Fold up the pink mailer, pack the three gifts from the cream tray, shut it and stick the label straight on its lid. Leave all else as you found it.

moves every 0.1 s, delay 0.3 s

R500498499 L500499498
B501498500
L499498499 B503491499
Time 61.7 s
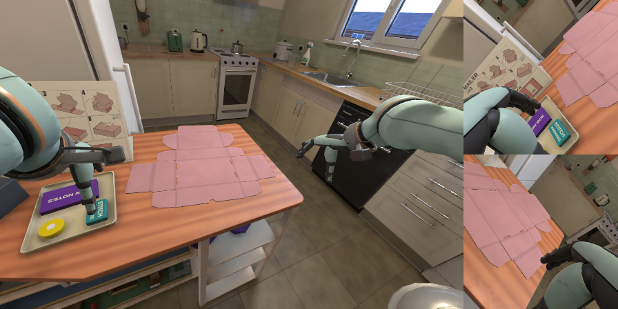C537 R562564335500600500455500589081t513490603i518589604m503590605e623517260 L446559302500600500546500411080t513510603i518411604m503410605e393529243 E472525

R500499499 B505483499
B508474499
B511466498
B513459497
B515453497
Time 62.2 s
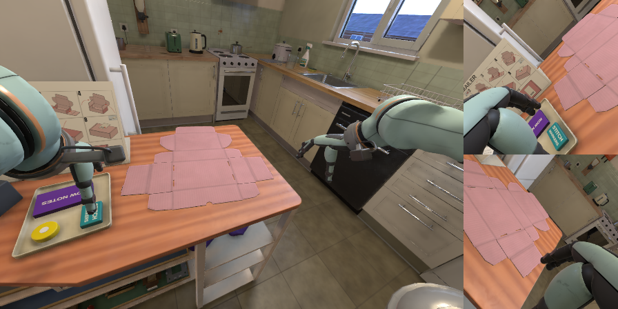C537 R562564336500600500455500589081t513490603i518589604m503590605e623517260 L446559302500600500545500411080t513510603i518411604m503410605e393529243 E472525

B517448497
B518443496
L501499499 B519439496
B521436496
B521435496
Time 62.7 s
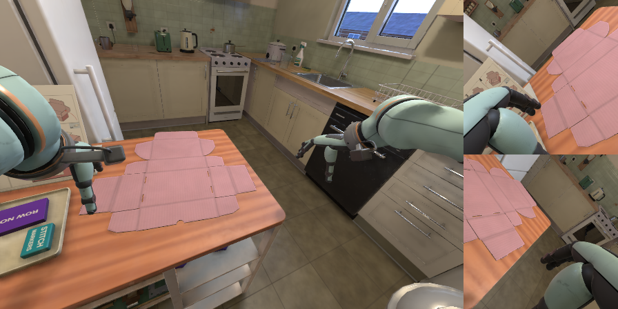C537 R562564335500600500455500589081t513490603i518589604m503590605e621517258 L446559302500600500545500411080t513510603i518411604m503410605e391529241 E472525

B521435496
B520436496
B519438496
B519441496
B518446496
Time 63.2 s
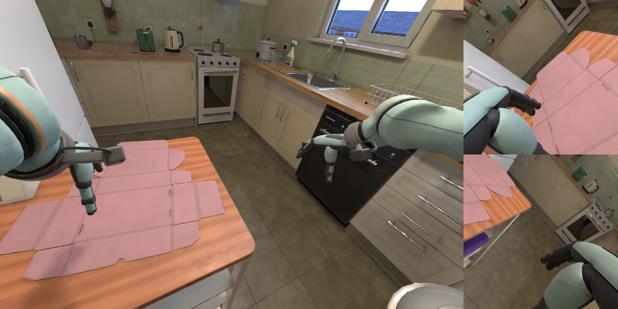C537 R562564335500600500455500589081t513490603i518589604m503590605e620517257 L446559302500600500545500411080t513510603i518411604m503410605e390529240 E472525

B516451497
B514457498
B511464498
B509472498
B507480498
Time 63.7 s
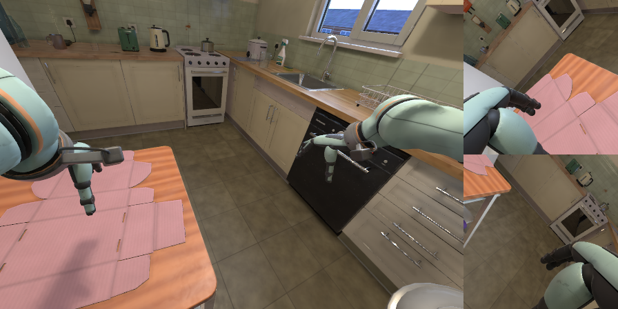C537 R562565335500600500455500589081t513490603i518589604m503590605e622517259 L446559301500600500546500411080t513510603i518411604m503410605e392529242 E472525

B504488499
hold
hold
hold
hold
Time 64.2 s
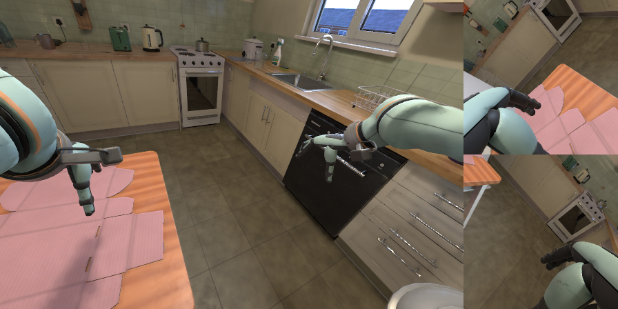C537 R562564335500600500455500589081t513490603i518589604m503590605e622517259 L446559301500600500546500411080t513510603i518411604m503410605e392529242 E472525

hold
hold
hold
hold
hold
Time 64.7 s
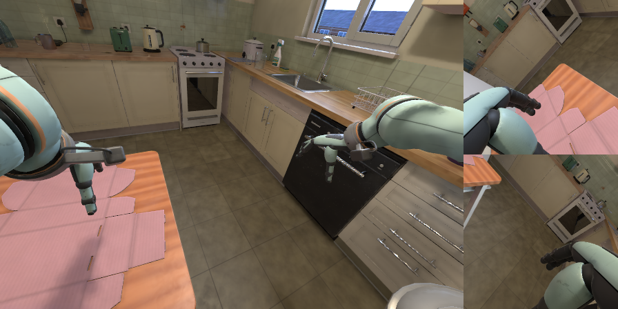C537 R562564335500600500455500589081t513490603i518589604m503590605e623517260 L446559302500600500545500411080t513510603i518411604m503410605e393529243 E472525

E512504
E539514
E572525
E599535
E610538
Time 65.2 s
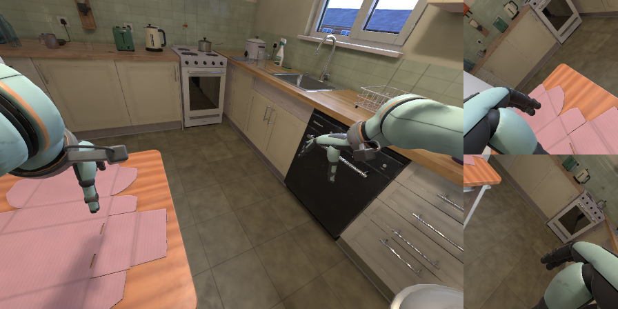C538 R568564332500600500459500591081t513490603i518589604m503590605e624517254 L450559305500600500541500409080t513510603i518411604m503410605e394528249 E475526

E601535
E573526
hold
hold
hold
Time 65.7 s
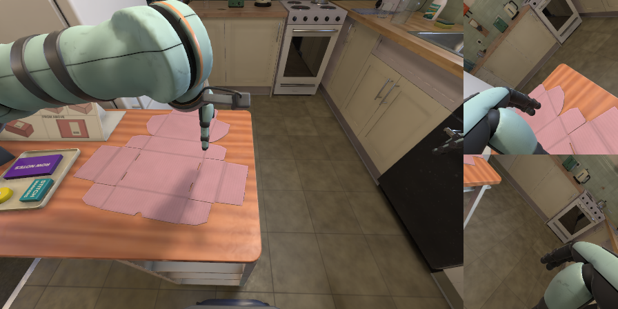C550 R612560289500600500509500600081t513490603i518589604m503590605e623513193 L496555322500600500491500400080t513510603i518411604m503410605e420524301 E505537

hold
hold
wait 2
R480502512503497500500 L477506502501507499500t500495501i500505501m500506500
R462505524506494501500 L455513506503515498500t500489501i500511501m500511500
R453506529507493501500 L446516508503517497500t500489501i500512501m500512500e438547477
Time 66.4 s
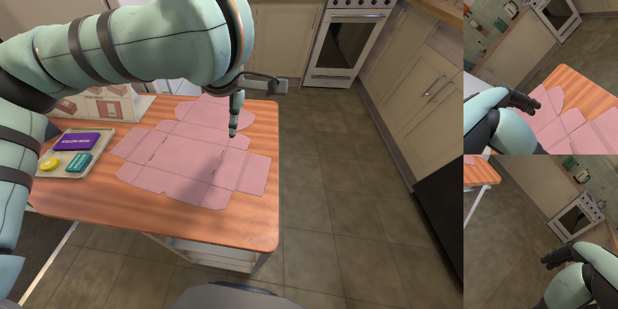C551 R615559283500600500514500599081t513490603i518589604m503590605e621512187 L501554323500600500486500401080t513510603i518411604m503410605e424524306 E509538

R454506529507493501500 L446516508503517497500t500488500i500511500m500512500e442544468
R456507528507493501500 L449516507503517497500t500497500i500499500m500501500e445537460
R458507527507493501500 L450516507503517498500t500490500i500506500m500503500e450529454
R458507528507493501500 L449516507504516498500t500498500i500501500m500502500e456522450
R457507528507493502500 L448516507504516498500t500496500i500503500m500505500e464518450
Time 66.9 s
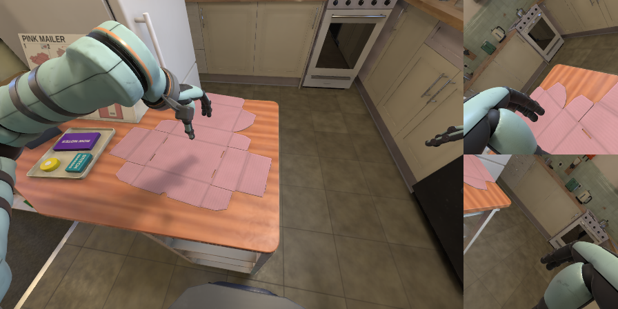C551 R595563297498599510503490599081t513490603i518589604m503590605e627514200 L478562327506600504460506409059t513497605i518425606m503425605e399542296 E509538

R456507528507493502500 L448517508503517498500i500503500m500505500e473518455
R457506528507493501500 L448516508503517498500t500487499i500508500e482521462
R457507528507493501500 L449517508503517498500t500499500i500500499e490526470
R457507528508493501500 L449517507503517498500t500497500i500502500m500502500e497527479
R458507528508493501500 L449517507503517498500t500505500i500499500m500501500e501525486
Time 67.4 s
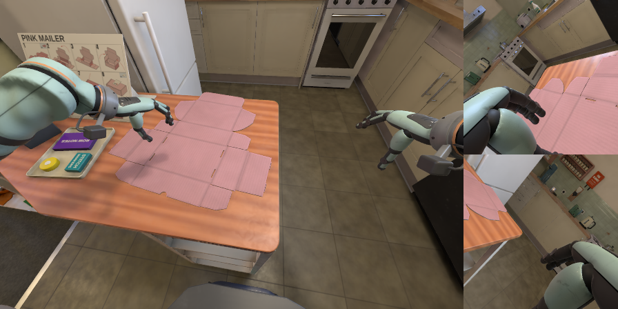C551 R568568315493597523489477597081t513490603i518589604m503590605e631525234 L447572332513599508431515429048t513490605i518430606m504429605e374556265 E509538

R459507528507493501500 L449517507503517498500e504521495
R458508528507493501500e477522542 L450517507503517498500m500499500e505513502
R458508529507493501500e474522539 L454515507503516499500e505507508
R459507528507493501500e472522535 L472508503502510500500e504502508
R459507528507493501500e471523532 L493503500
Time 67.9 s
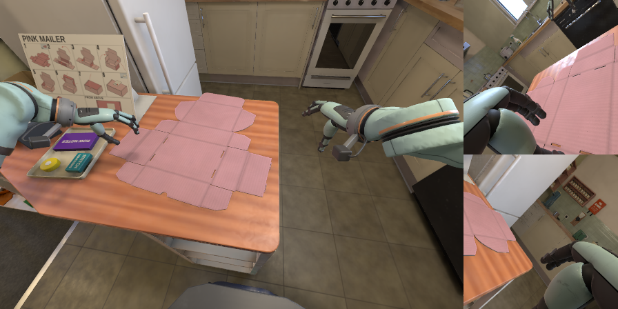C551 R544573332487593534477464590081t513490603i518589604m503590605e621538261 L418582337522597509414524455047t513491604i518431606m504431605e374568257 E509538

R460507528508493501500e468522529 L501499498500501501500
R460508528508493501500e467521526
R459507528507493501500e465519523
R462507526507493501500e466516520
R478504516505496501500
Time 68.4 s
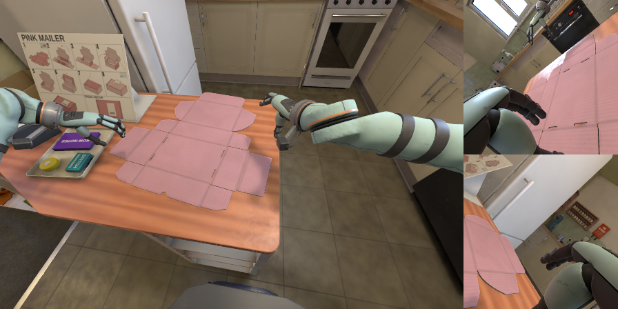C551 R522577347481589542467454582081t513490603i518589604m503590605e608547275 L411584337523597509410525464048t513491604i518431606m504430605e375569258 E509538

R495501505
hold
L502498498
hold
hold
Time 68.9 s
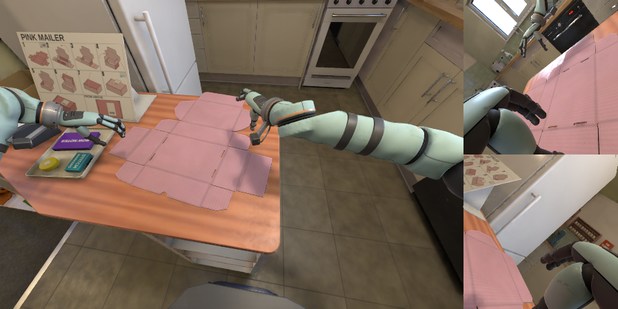C551 R509579356476585547462447576081t513490603i518589604m503590605e595553283 L411584337523597509410525464048t513491604i518431606m504430605e375569258 E509538

R501498499 L501498499
R502497499
L501497498
hold
hold
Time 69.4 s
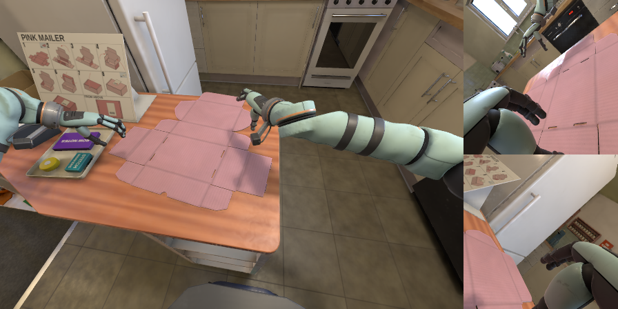C551 R509579356476585547462447576081t513490603i518589604m503590605e595553283 L411584337523597509410525464048t513491604i518431606m504430605e375569258 E509538

hold
Re498511499
R500498498e495530496
Re490544493 L501498499
Re485549491
Re479548489
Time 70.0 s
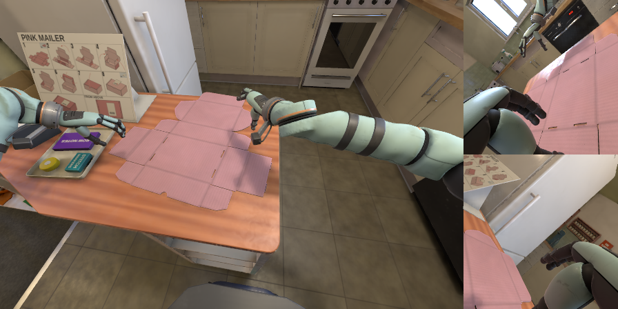C551 R509579356476585547462447576081t513490603i518589604m503590605e594559282 L411584337523597509410525464048t513491604i518431606m504430605e375569258 E509538

Re473547487
R501498499501500500500e467544486
Re461541486
R501499499e456536485
Re466523489
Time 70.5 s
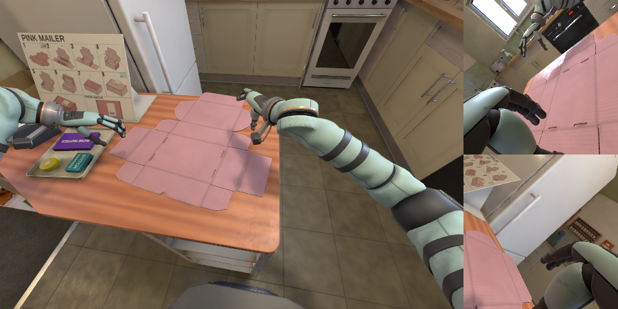C551 R509579356476585547462447576081t513490603i518589604m503590605e586580277 L411584337523597509410525464048t513491604i518431606m504430605e375569258 E509538

R501499499
hold
hold
hold
hold
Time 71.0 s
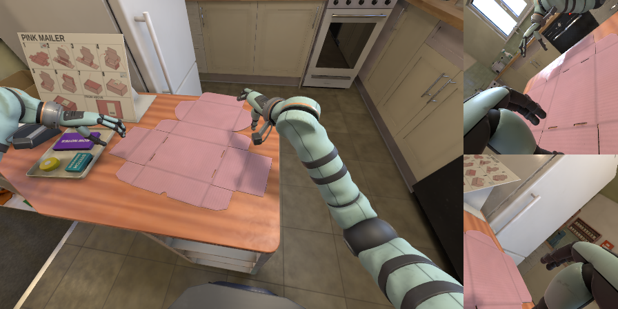C551 R510579356476585547462447576081t513490603i518589604m503590605e569595271 L411584337523597509410525464048t513491604i518431606m504430605e375569258 E509538

Le496489500
Le492478497
Le493478497
hold
hold
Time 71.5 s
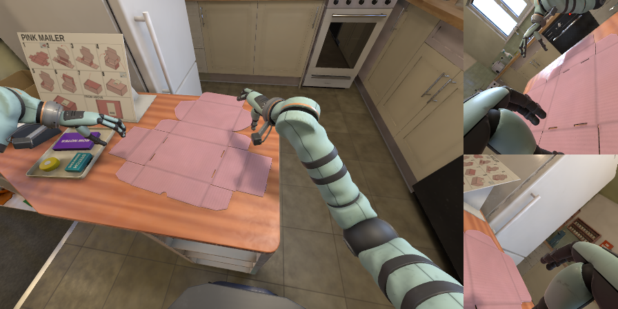C551 R510579356476585548462447576081t513490603i518589604m503590605e569595271 L411584337523597509410525464048t513491604i518431606m504430605e373564257 E509538

hold
R500517499 L500517499
R500535500 L500535500
R500537500 L501536500
R500530499499500500500e504507491 L501529500500500501500
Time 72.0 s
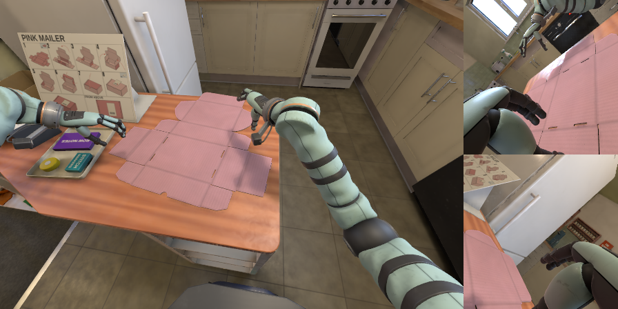C551 R510583356476585547462447576081t513490603i518589604m503590605e569596270 L411587338523597509410525464048t513491604i518431606m504430605e373563257 E509538

R501521499e505503495 L501521499
R501516499 L501515498
R501513499 L501512499
R500511498 L500510499
R500506498 L501506499
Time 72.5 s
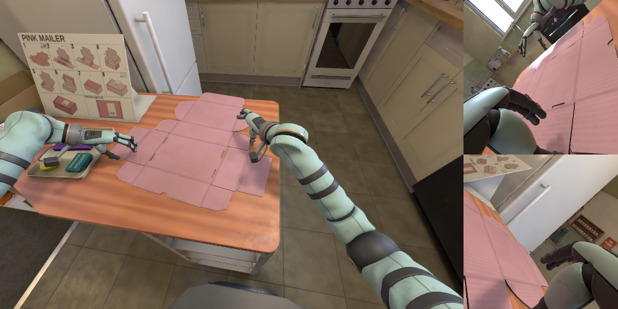C551 R509598357476585547462448576081t513490603i518589604m503590605e571600265 L411602338523597509410524464048t513491604i518431606m504430605e375571256 E509538

hold
R501499500
hold
hold
R500500500t500499500 L500502499
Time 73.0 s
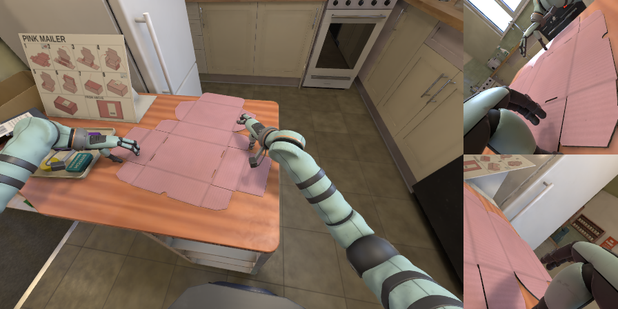C551 R509602357476585547462448576081t513490603i518589604m503590605e571602264 L411606338522597509410524464048t512491604i518431606m504430605e376574257 E509538

R500501499 L500503499
R501503499 L501504499
R501504500 L501505499t500502501
Lt501502501
Rt501497499
hold
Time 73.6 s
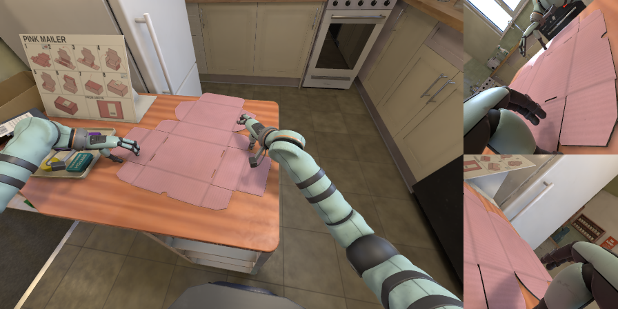C551 R509602357476585546462448576081t512491604i518589604m503590605e571602265 L411607339522597509410523464047t512490604i518431606m504430605e376574257 E509538

Rt501496499 Lt502503500
R500503501 L501505500
R497502500t501496499 L504504502t502504500
R495500498t501495498 L506502503
R494498497 L507500503
R496497497e503499501 L509499502
R508497500501499501500t503498499 L518499500501499498500t500496501
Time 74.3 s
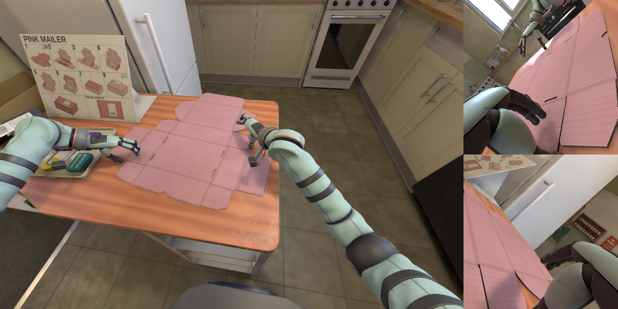C551 R509602357477586546461448577081t511491603i518589604m503590605e570602265 L411606339521597509410523464049t513492604i518431606m504430605e376574258 E509538

R522497503501498501500 L527499499501498499500t500494501
R529498504501498500500t500502501 L531500498501498499500t500493501
R529499504501498500500 L531500497500498499500t500493500
R528498505500498500500t499503501 L530500497500498499500
R527498505500498500500t500502501 L530500498500498498500
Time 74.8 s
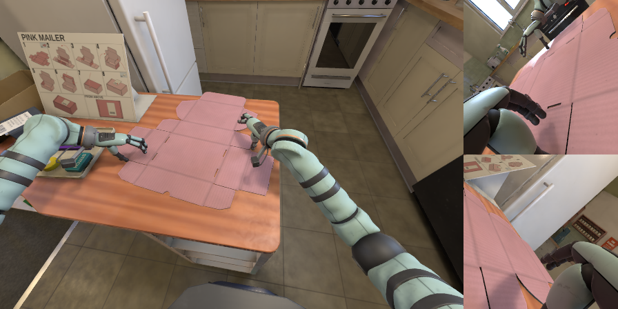C551 R513601357475585546460447575081t514487602i518589604m503590605e578600264 L421606339521597509410523462052t513495605i518431606m504430605e377575258 E509538

R528499505500498500500t500501501 L530499498501498499500t501497500
R528501505500498500500 L531499498501498499500
R529504506500498500500 L531499498500498499500
R529506505500498501500 L530499498500498499500t501499499
R528507505500498500500 L530499498500498499500
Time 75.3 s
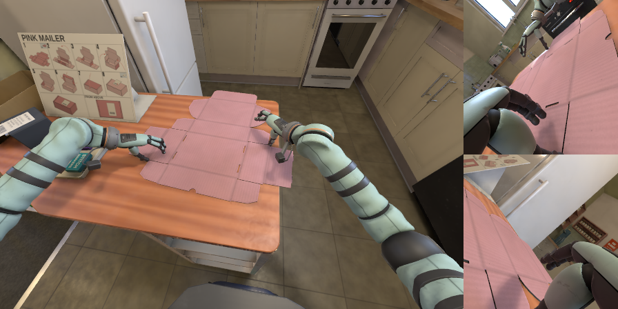C551 R528601360474585546457447573081t513490603i518589604m503590605e591594264 L437606339521597510412523459047t512490605i518431606m504430605e380577261 E509538

R527503506500498500500 L530499498500498500500
R527500505500498500500t501499500 L530499498500498500500
R527499504500498500500 L529499498501498500500t501500500
R528498504500498500500 L529498498501498499500
R528498504500498500500 L529499498500498499500
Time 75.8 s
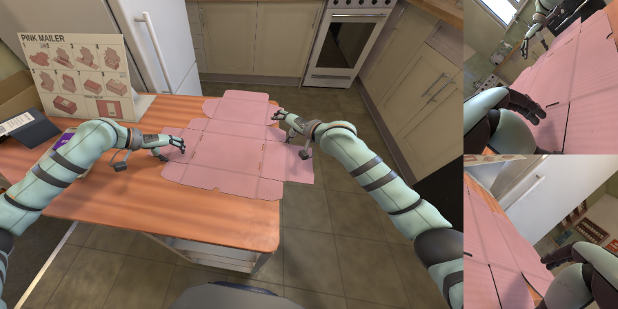C551 R542604363472585544454448572081t512490603i518589604m503590605e599588263 L451606338521597510414524456047t513490604i518431606m504430605e382579264 E509538

R527499505500498501500 L529499498500498500500t500500501
R526499505500498501500 L529498498500498500500t500501501
R526498505500498500500 L529499498500498500500
R525498504 L527499498501498500500e519512511
R515498502500499500500 L517499498
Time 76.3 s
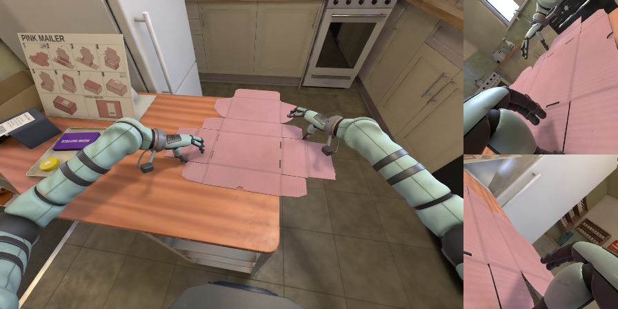C551 R559604367470585543452447570081t513489603i518589604m503590605e606582263 L469606338521597512416524452047t513490604i518431606m504430605e390582273 E509538

L506499499500499499500
hold
R499499498
R501498499t500501500 L498497500
R505495502 L495485505501500498500
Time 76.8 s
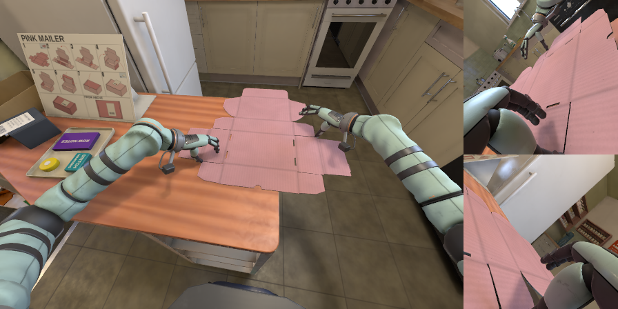C551 R567604368469585542450447569081t513489603i518589604m503590605e605581263 L478606338520597512417524450048t513491605i518431606m504430605e395585276 E509538

R508490504 L492473514503500496500
R507479501 L492477530504500494500
R502469497500499499500t500499500 L495486544505501491500
R492474492499495497500 L496491550507500490500
R482485486498490495500 L496493552507500490500
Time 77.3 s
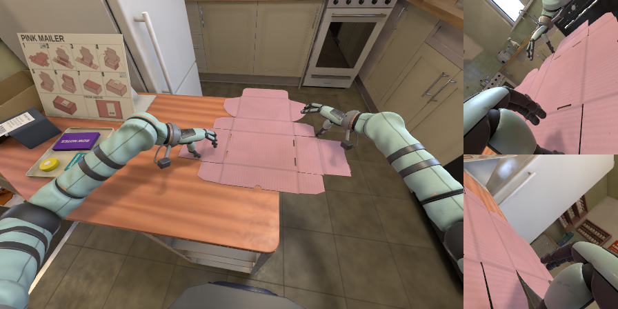C551 R569601370469585542450447569081t513490603i518589604m503590605e607579264 L476599343524596515418529450048t513491605i518431606m504430605e395582278 E509538

R473493481498487493500 L496494552507500489500
R469500477497485491500 L497495551507499490500
R467503476497484491500 L499500543506499492500
R466504476497483491500 L501508533505499494500
R466504476496483491500 L504518519503499497500
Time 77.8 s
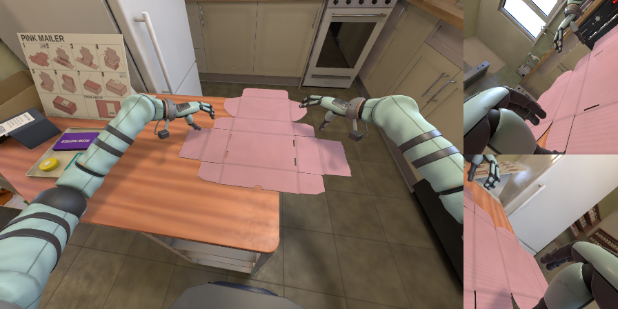C551 R561592363471589535435455561081t513489603i518589604m503590605e609573265 L474595371543587524425549456048t513491605i518431606m504430605e410583289 E509538

R467504477496484492500 L506524508
R472506480497486493500 L504516502
R477508484498489494500
R485511489498493496500
R492515493499496498500
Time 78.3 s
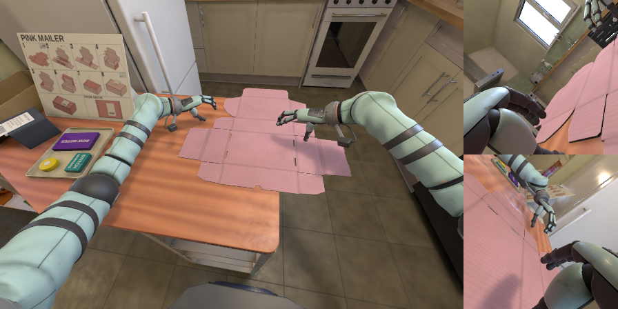C551 R543596350478595522413471540081t513489603i518589604m503590605e606572269 L476603384549582529429557458048t513491605i518431606m504430605e421585293 E509538

R497518496
R500517498
R500509499
hold
R500499499
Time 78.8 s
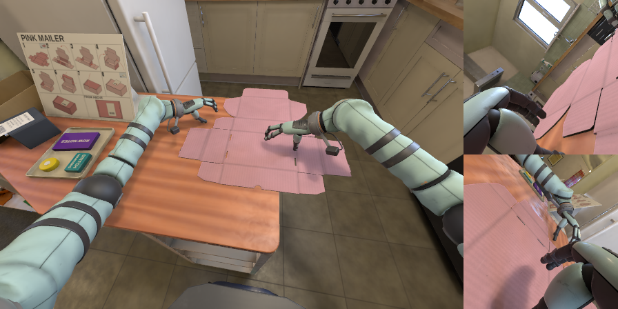C551 R538604346481597518408476532081t513489603i518589604m503590605e603575269 L476603384549582529429557458048t513491605i518431606m504430605e421585293 E509538

hold
Rt500501500
hold
hold
R499499499 L500497498500500499500
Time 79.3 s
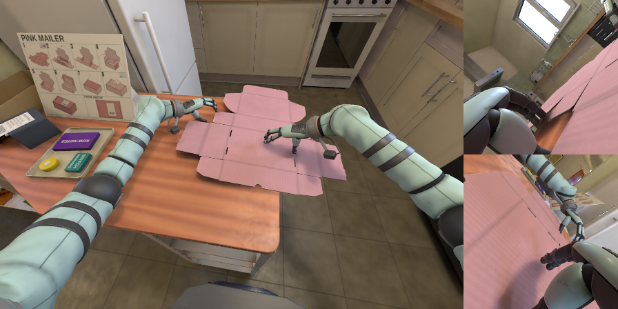C551 R538606346481597518408476532081t513489603i518589604m503590605e603576269 L476603385549582529429557458048t513491605i518431606m504430605e421585293 E509538

hold
L500498499
hold
hold
Rt500502501 L509498500
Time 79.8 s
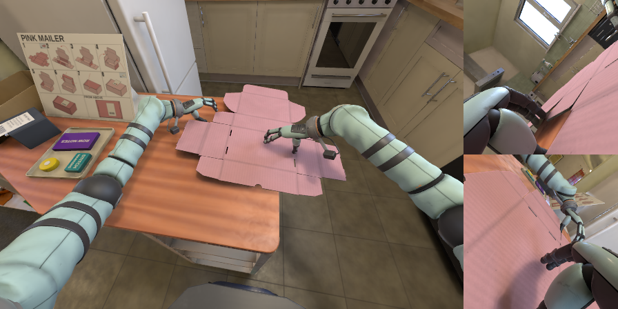C551 R537606346481597518408476532081t513489603i518589604m503590605e603576269 L476603384549582529430557458048t513491605i518431606m504430605e421585293 E509538

L518498501
L521498502
R500499499500500499500t500502500 L521498502
R498499499498500494500t500502500 L520498503
R497499499496500488500 L519499502
R496499498495500486500 L512498500
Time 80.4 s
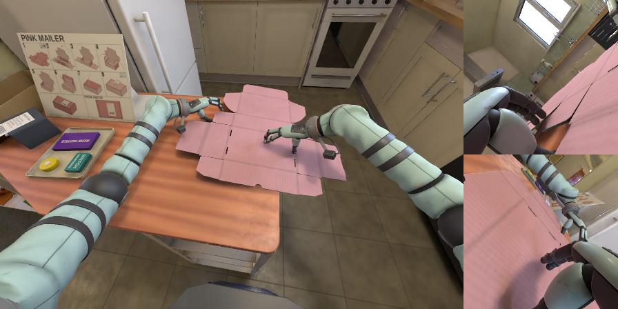C551 R537606346481597518408476532081t513489603i518589604m503590605e603576269 L482603385550582529430557458048t513491605i518431606m504430605e425584295 E509538

R496499498494500485500t500499500
R497499499495500485500
R497499499495500486500
R499500498497500491500 Lt499500500
L501496499
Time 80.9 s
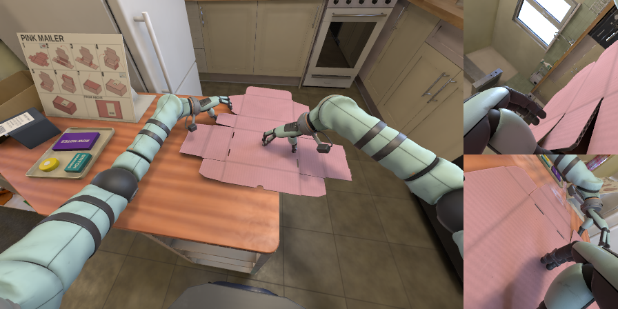C551 R537607345505599509406501533081t513490603i518589604m503590605e598567277 L490603387549582529430557458048t513491605i518431606m504430605e430583296 E509538

R501503499 L507485499t500500499
L513474497
Rm501499501 L520473495
L526478494t500498500
Rm502499502 L530486494t501498500
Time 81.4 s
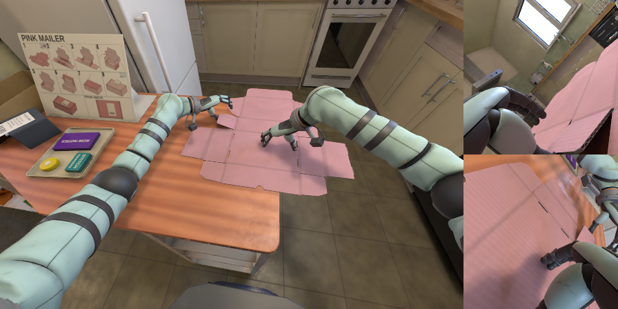C551 R536606346514599507406511533081t513490603i518589604m503590604e597564279 L491601387550582529430557458049t512492605i518431606m504430605e430583297 E509538

L532494494
L531504494
L530511494
L525519495t501498501
L519522496
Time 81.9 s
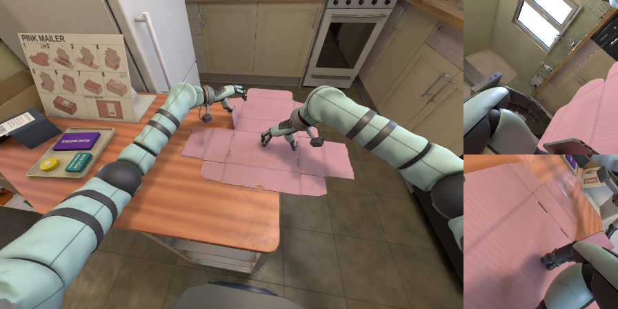C551 R536606346514599507406511533081t513490603i518589604m503590605e597564279 L505592385549582529430557458049t512492604i518431606m504430605e435580299 E509538

L510515498t501499501
hold
Rm502498501
hold
Lt501501500
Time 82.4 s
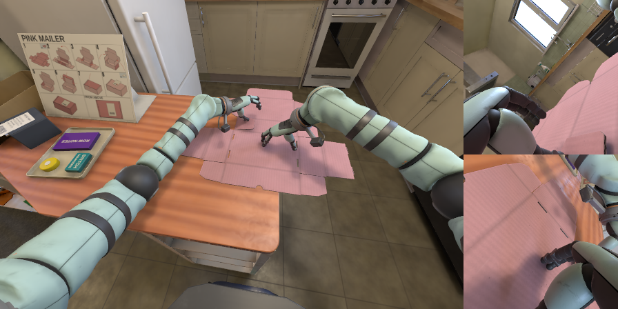C551 R536606346514599507406511533081t513490603i518589604m503590605e596564279 L517601383549582529430557458047t513490605i518431606m504430605e443583298 E509538

hold
Lt500502500
Rm502498500
L500498495t500502499
R500500498 L501493478500502501500t500503499
R500496498 L502489460500503501500
R500493498 L500489458499505503500
R499490498m499500500 L498489466497508506500
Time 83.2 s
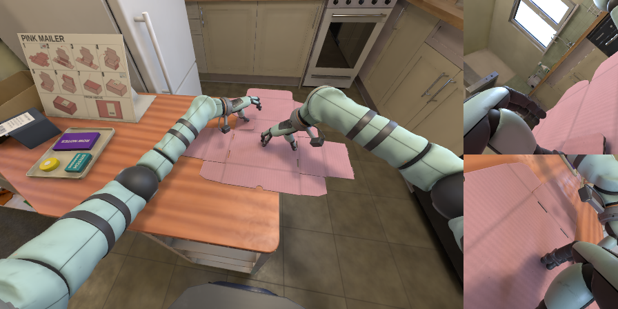C551 R536606346514599507406511533081t513490603i518589604m504590605e596564279 L517601381549582529429557458047t513490604i518431606m504430605e443583298 E509538

R500490499 L495492476495510510500
R501491500m498501500 L492494485495510513500t500499501
R503491500500501501500m499501500 L492495490495511514500
R506491501501502503500 L492496492494512514500
R513491504503504505500 L493497492495512514500t500499500
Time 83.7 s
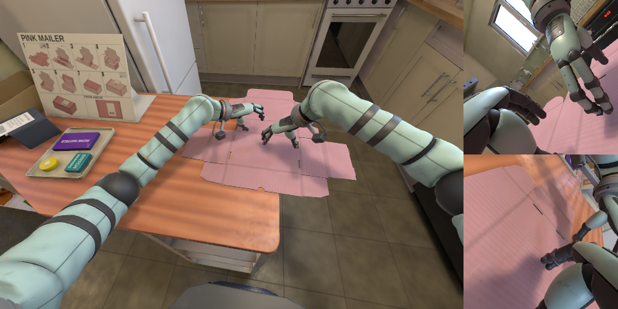C551 R536602345515599506406512533081t513490603i518589604m504589605e597562280 L515596363540590518416543467049t513492604i518431606m504430605e430583296 E509538

R519492507505506508500 L495500493496512514500
R525493509506508511500 L497503494497512513500
R529493511506510513500 L499505494498513513500
R531493511507511514500 L500507495499512512500
R531494511507510514500e514510483 L500509496499509510500
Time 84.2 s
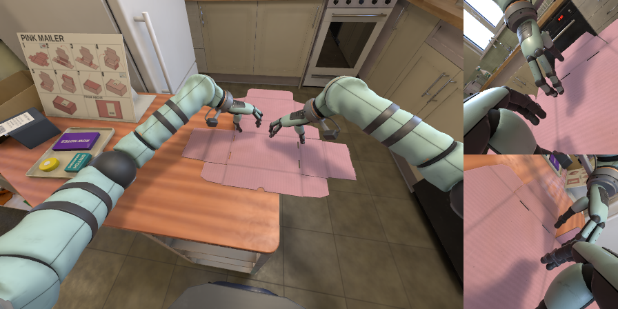C551 R543598348506599510408501540081t513490603i518589604m504589605e601562277 L512597359519598504404520483048t513491605i518431606m504430605e432574302 E509538

R530494511507510513500 L499512497499507507500
R529494512508511513500 L499515497499505505500
R529494512508511513500 L499517498500502503500
R530494511507510513500 L500516498
R529494511507510513500 L499509499
